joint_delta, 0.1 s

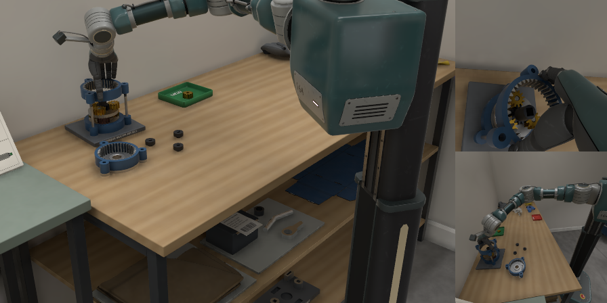R joints 76 82 -90 78 57 -78 96, 450 -635 127, 0 8 -100, -3 -100 -8, 96, tips 16 -1 125, 21 118 116, 3 118 118, -13 114 117, -28 109 99. Torso joints 745. Base. Camera 514 959 731, -23 -86 -45, -97 26 1

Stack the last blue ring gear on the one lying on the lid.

R525512525518498455477493t499558491i500470508m501479503r501490503l499503498 B500500500
